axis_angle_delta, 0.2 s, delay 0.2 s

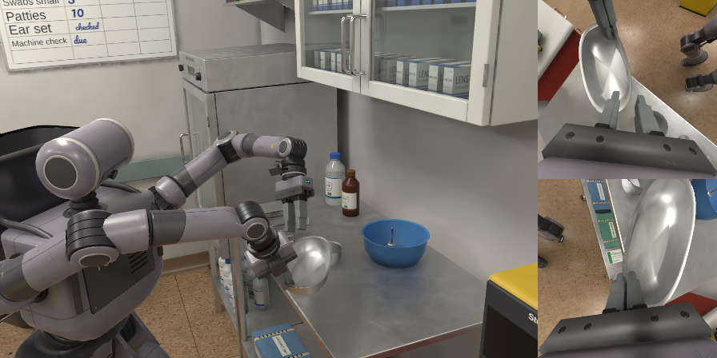R 531 98 995, 11 46 -88, 69 60 40, 7. L 480 278 1042, 23 -52 -82, -90 21 -38, 29. Camera 937 -738 1558, -43 84 -33, 90 44 -6

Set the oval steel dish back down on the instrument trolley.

right position: 0.0 0.0 0.1; rotation: 0.86 -0.31 0.40 0.2; gripper: 0.6
left position: 0.7 -1.4 -2.4; rotation: 0.02 0.01 1.00 0.9
